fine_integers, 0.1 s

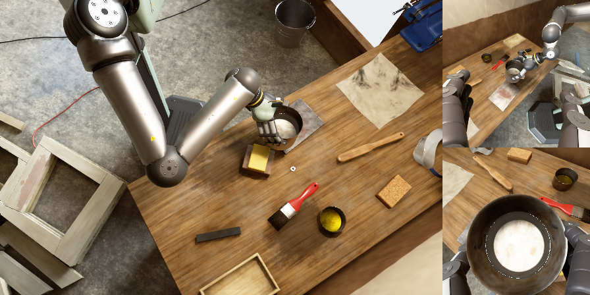R 541 -197 186, 66 -6 -75, -10 -100 0, 104, tips 0 -60 146, 23 58 147, 0 62 147, -23 59 147. L 570 80 508, -7 -81 -58, -100 6 4, 126, tips 0 76 145, 23 -74 147, 0 -74 147, -23 -74 147. Camera 461 -633 1106, -9 32 -94, 97 24 -1
54117,-19725,18627,29080,-1441,10965,10444,0,-6047,14588,2303,5822,14663,0,6167,14717,-2303,5887,14685,57042,8004,50823,16058,-16605,7788,12610,0,7574,14486,2303,-7409,14653,0,-7409,14653,-2303,-7409,14653

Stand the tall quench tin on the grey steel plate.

56555,-15194,16999,29289,-569,11165,8976,0,-3136,14552,2303,4059,14773,0,4497,14912,-2303,4112,14796,57012,8041,50844,16045,-16612,7804,12610,0,7573,14486,2303,-7409,14653,0,-7409,14653,-2303,-7409,14653
